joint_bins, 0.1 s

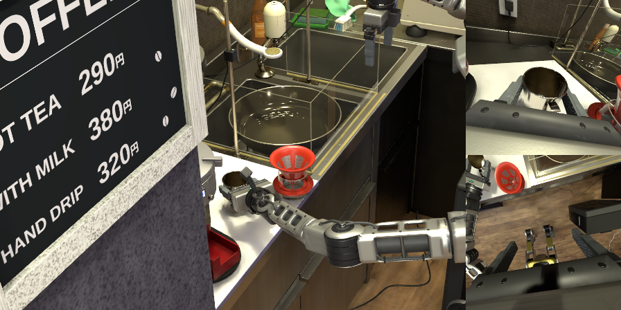R joints 147 11 -124 48 -37 115 -148, 444 -140 421, 0 0 -100, 0 -100 0, 110. L joints 80 25 -99 55 32 2 -123, 743 101 70, 82 -51 -26, -53 -85 0, 71. Torso joints 313. Camera -175 1511 1325, 45 -69 -57, -86 -51 -7

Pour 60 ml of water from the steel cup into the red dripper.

128 128 128 128 128 128 128 255 128 128 128 128 128 128 128 141 128
